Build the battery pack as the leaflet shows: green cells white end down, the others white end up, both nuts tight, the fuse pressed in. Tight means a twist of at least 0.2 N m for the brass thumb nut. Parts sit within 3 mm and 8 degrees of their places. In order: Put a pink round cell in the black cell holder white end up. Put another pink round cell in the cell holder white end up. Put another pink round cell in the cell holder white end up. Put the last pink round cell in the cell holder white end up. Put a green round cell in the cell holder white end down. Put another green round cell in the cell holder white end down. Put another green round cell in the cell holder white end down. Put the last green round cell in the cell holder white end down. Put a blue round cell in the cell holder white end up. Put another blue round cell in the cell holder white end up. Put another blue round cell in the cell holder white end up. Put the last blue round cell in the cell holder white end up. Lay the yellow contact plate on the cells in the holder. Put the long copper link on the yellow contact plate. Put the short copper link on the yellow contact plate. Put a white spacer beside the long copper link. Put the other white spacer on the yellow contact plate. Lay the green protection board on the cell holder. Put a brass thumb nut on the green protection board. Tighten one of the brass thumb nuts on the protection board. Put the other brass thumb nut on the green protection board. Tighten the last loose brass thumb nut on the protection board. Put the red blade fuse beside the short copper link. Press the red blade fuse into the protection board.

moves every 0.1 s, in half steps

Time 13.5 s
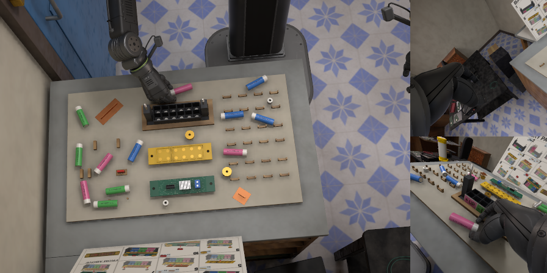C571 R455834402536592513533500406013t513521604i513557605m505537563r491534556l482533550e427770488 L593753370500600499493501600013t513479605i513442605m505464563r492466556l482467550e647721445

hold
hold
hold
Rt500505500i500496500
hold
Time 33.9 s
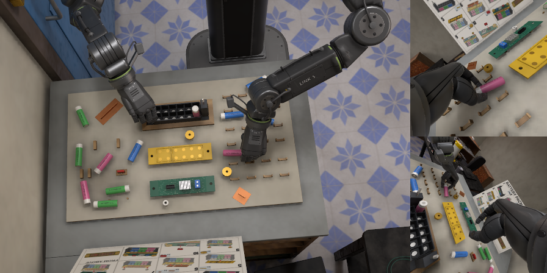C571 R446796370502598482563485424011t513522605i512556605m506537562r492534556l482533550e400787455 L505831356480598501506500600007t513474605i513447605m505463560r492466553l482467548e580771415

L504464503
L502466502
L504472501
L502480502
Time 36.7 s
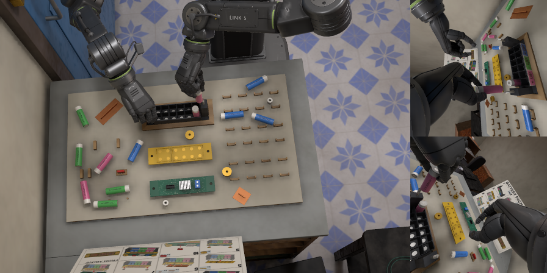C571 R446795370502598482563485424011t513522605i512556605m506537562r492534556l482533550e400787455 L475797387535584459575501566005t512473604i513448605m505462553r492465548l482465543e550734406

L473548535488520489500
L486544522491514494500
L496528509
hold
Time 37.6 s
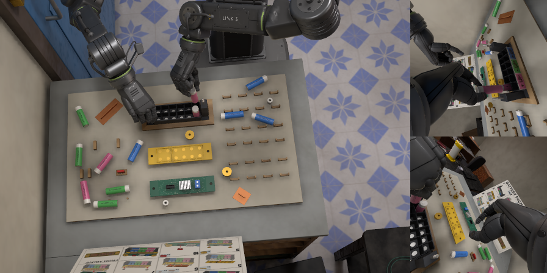C571 R445796370502598482563485424011t513522605i512556605m506537562r492534556l482533550e400787455 L472804390534582453580502560005t512473604i513448605m505462553r492465548l482465543e544739406

L504502501509500508500e525530497
L504504499509500508500
L504512501e518534499
L502524502e512542502
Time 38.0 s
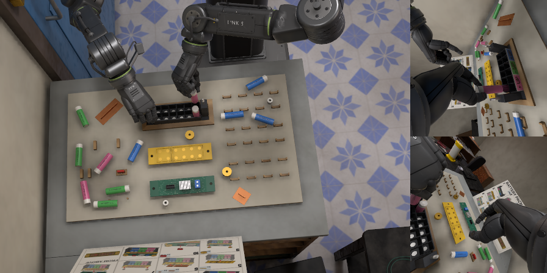C571 R446796370502598482563485424011t513522605i512556605m506537562r492534556l482533550e400787455 L473805390531585457580502560005t512473604i513448605m505462553r492465548l482465543e548743406

L502534502e509556506
L502540502500500502500e511562508
L504540503e508558510
L504534503e506548509
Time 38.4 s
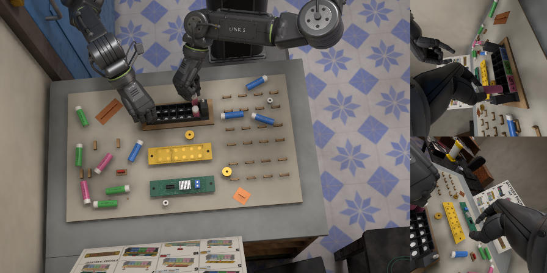C571 R446796370502598482563485424011t513522605i512556605m506537562r492534556l482533550e400787455 L473812390530585457580502560005t512473604i513448605m505462553r492465548l482465543e550753407

L502524502e504538509
L502514502e507532507
hold
hold
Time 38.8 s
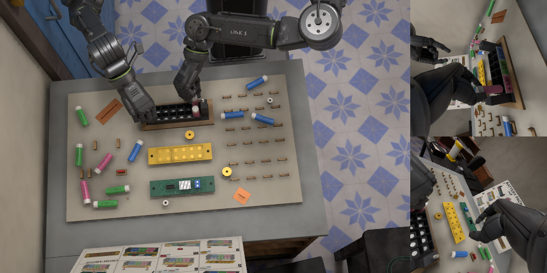C571 R446796370502598482563485424011t513522605i512556605m506537562r492534556l482533550e400787455 L473815390530585457580502560005t512473604i513448605m505462553r492465548l482465543e550758408

hold
hold
L502500502
L502502502e501514504
L502506500e503518505
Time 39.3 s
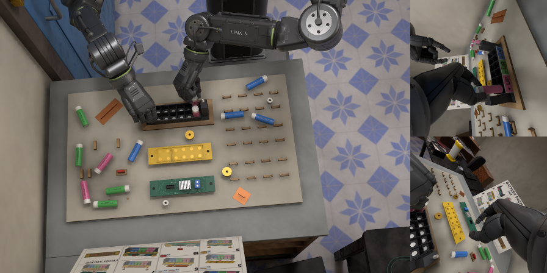C571 R446796370502598482563485424011t513522605i512556605m506537562r492534556l482533550e400787455 L473815390530585457580502560005t512473604i513448605m505462553r492465548l482465543e551759408

L502506500e503520507
L504508503e501518506
L502508502e501518506
L502510502e501518506
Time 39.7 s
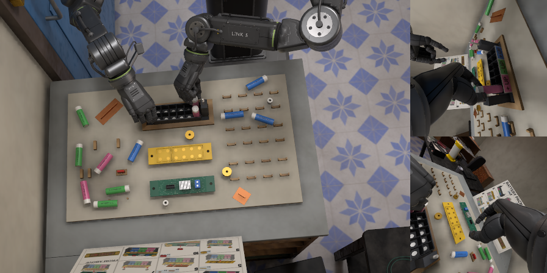C571 R446796370502598482563485424011t513522605i512556605m506537562r492534556l482533550e400787455 L473816390530585457580502561005t512473604i513448605m505462553r492465548l482465543e551762409

L502512502e501520506
L502512502e501518506
L502512502e502522509
L502498502e500498500
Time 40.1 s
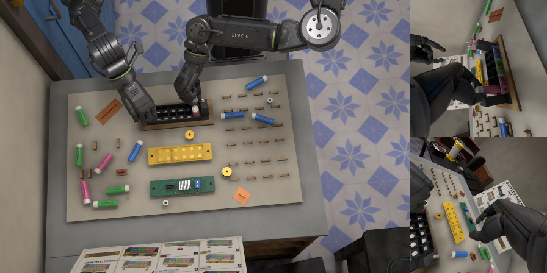C571 R446795370502598482563485424011t513522605i512556605m506537562r492534556l482533550e400787455 L473818390530585457580502560005t511473604i513448605m505462553r492465548l482465543e552765411

Lt505481493r499499499
hold
hold
hold
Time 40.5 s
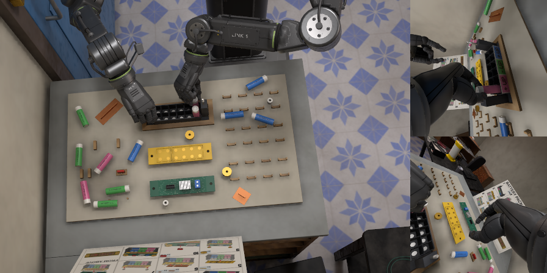C571 R446796370502598482563485424011t513522605i512556605m506537562r492534556l482533550e400787455 L473818390530585457580502560005t513473604i513448605m505462553r491464547l482465543e551764410

hold
hold
L502498502500494500500e480464490
L500498500500486500500e462436485
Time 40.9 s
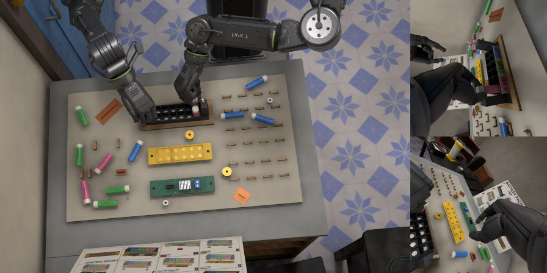C571 R446796370502598482563485424011t513522605i512556605m506537562r492534556l482533550e400787455 L473818390530585457580502561005t513473604i513448605m505462553r491464547l482465543e551763410

L500500500498482500500e456432487
L502502500500484500500e458450494
L502506500500490500500
L504510501500494500500
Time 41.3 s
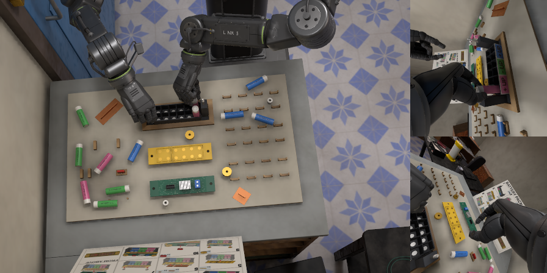C571 R445796370502598482563485424011t513522605i512556605m506537562r492534556l482533550e400787455 L472818390534585460574502568005t513473604i513448605m505462553r491464547l482465543e545754408

L502510500
L502512500e501520504
L502514502e505524505
L502512500e505522505
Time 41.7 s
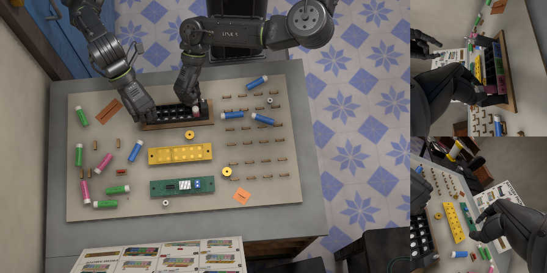C571 R446796370502598482563485424011t513522605i512556605m506537562r492534556l482533550e400787455 L473820390535585460573502569005t514473604i513448605m505462553r491464547l482465543e544756409

L502510502
hold
hold
hold
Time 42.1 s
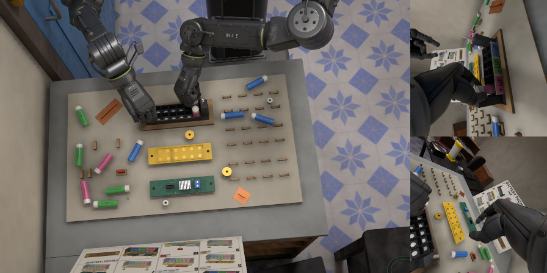C571 R446796370502598482563485424011t513522605i512556605m506537562r492534556l482533550e400787455 L473822390535585460573502569005t514473604i513448605m505462553r491464547l482465543e545758409

Lt501481493
hold
Rt499499500i500502500 Lt501489497i502511497
L502498500t500499500i500501500
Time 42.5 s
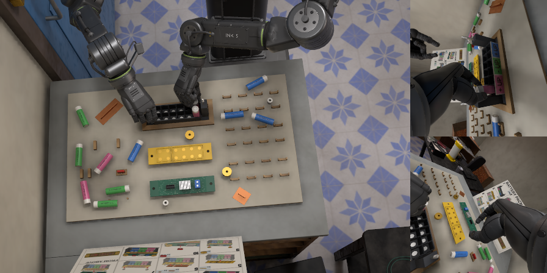C571 R446796370502598482563485424012t513522605i512557605m506537562r492534556l482533550e400787455 L473822390535585460573502568006t513473604i513447605m505462553r491464547l482465543e545758409

Rt500499500 Lt500501500i500499500
Lt501501500i500499500
Lt501502500i500498500
hold
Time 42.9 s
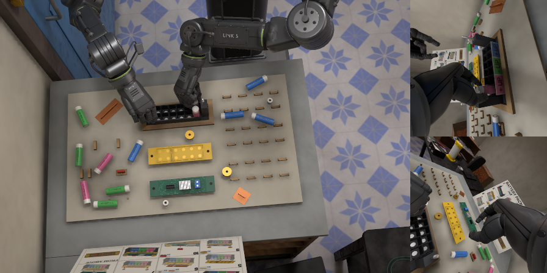C571 R446796370502598482563485424013t513521605i513558605m506537562r492534556l482533550e400787455 L473822390535585460573502568009t514476605i513445606m505462553r491464547l482465543e545758409

hold
hold
hold
hold
R498502500 L502492502
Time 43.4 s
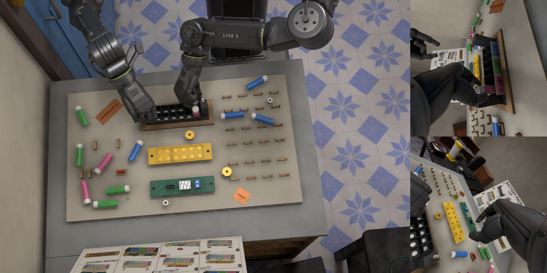C571 R446796370502598482563485424013t513521605i513558605m506537562r492534556l482533550e400787455 L473822390535585460573502568010t514476605i513445606m505462553r491464547l482465543e545758409

R487508493500498502500e484482501 L502480502e495476495
R472518485502496502500e476472499 L506460503502502502500e502458488
R454528473501494504500e478472498 L509438504503504505500
R436538461501490506500e487480491 L526424503508506512500e558464483
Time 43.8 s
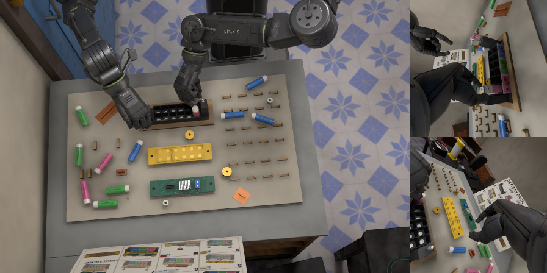C571 R440799367501599483565487425013t513521605i513558605m506537562r492534556l482533550e397784455 L473815390533586460574503567010t514476605i513445606m505462553r491464547l482465543e546753408

R422550452502486511500e496486481 L553420500512510521500t499501500m500500502r500500501l500500501e603462481
R411558446502482513500 L582428499517512530500m500501506r500502505l500500503e645462487
R403562441501480515500 L606444498519516536500m500501504r500501504l500501503e673468503
R402564440501480516500 L618460500521516539500m500502504r501502504l501502505e689484524
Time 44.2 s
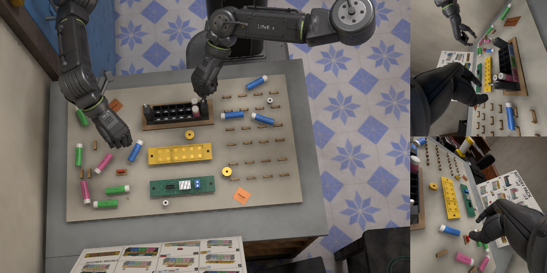C571 R427808359497599484572491431013t513521605i513558605m506537562r492534556l482533550e397782451 L483805389518592466577508563010t513477605i513444606m506463557r491465550l481465545e566747405

R402564440501480516500 L622474501521516539500m500501503r500501504l500501503e691490545
R407564445501482515500 L618484502520514534500m500501503r500501504
R419560454500486512500 L607494502517510528500r500500502l500500501
R437552466500490510500 L587504504514506521500m500500502r500500501l501501502
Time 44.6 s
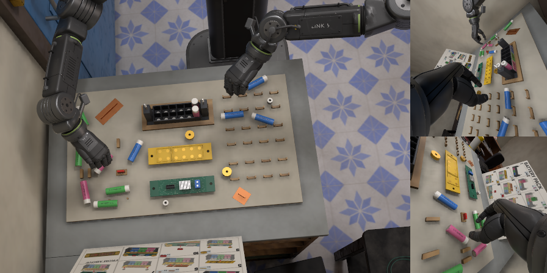C571 R409820348491598485580498440013t513521605i513558605m506537562r492534556l482533550e401780441 L503802390495597476580518558010t513477605i513444606m506465561r492467555l481467549e595745414

R459544478 L560514503510504514500r500500501
R478532488 L536516503m500499501
L518512503
Lm500499501
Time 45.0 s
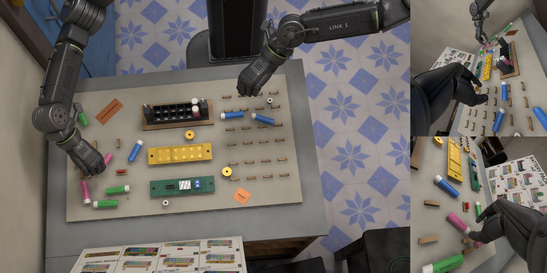C571 R405825346489598485581500441013t513521605i513558605m506537562r492534556l482533550e404780437 L509804390490597480579520557010t513477605i513444606m506464562r492467556l482467550e605747419

L504502503
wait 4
R504498503
hold
R504496503
hold
hold
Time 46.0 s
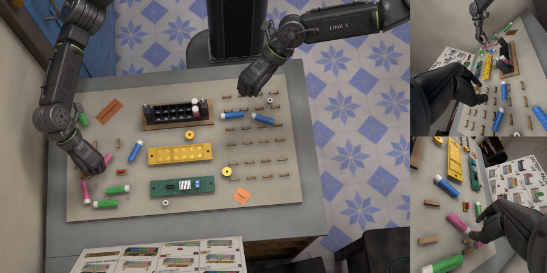C571 R406825346489598484581500441013t513521605i513558605m506537562r492534556l482533550e404780437 L509804390490597480579520557010t513477605i513444606m506463562r492467556l482467550e605747420

R502498502
hold
R502502502
R502514502
R502526502
R500536502500498502500
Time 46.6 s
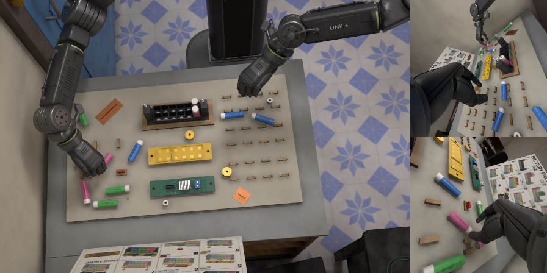C571 R405827346489598485581500441013t513521605i513558605m506537562r492534556l482533550e404781436 L509804390490597480579520557010t513477605i513444606m506463562r492467556l482467550e605747420

R502536502
R502532502
R501522504
R502512502
